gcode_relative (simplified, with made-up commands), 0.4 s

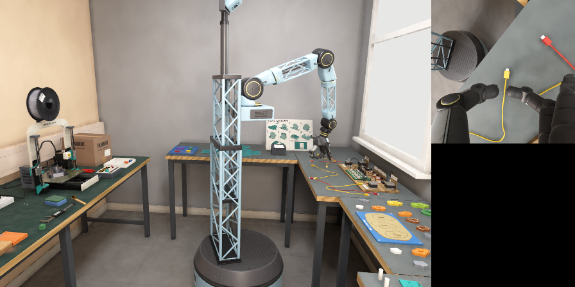R 612 132 66, -21 14 -97, 93 33 -15, 13, tips 0 -20 158, 30 121 161, 0 16 159, -30 125 156. Base. Camera -506 -1774 635, 19 96 -21, 98 -19 0

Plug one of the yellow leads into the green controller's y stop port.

G91 G1 X0.4 Y-4.4 Z-4.7 A15.2 B-1.2 C-1.1 S14.5
M100 (index) 0.0 -0.7 0.1
